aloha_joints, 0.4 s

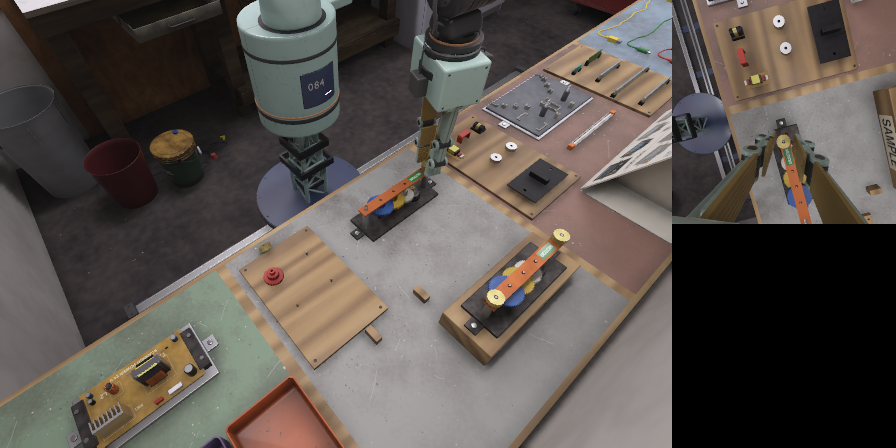R joints 9 34 123 0 23 -76, 651 -93 94, 0 0 -100, 92 -39 0, 34. Torso joints 167. Camera 1000 -601 648, -49 36 -79, 63 77 -4
[0.148, 0.595, 2.144, 0.003, 0.402, -1.322, 0.19, 0.167]

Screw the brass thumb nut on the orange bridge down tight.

[0.148, 0.595, 2.144, 0.001, 0.401, -1.973, 0.19, 0.167]
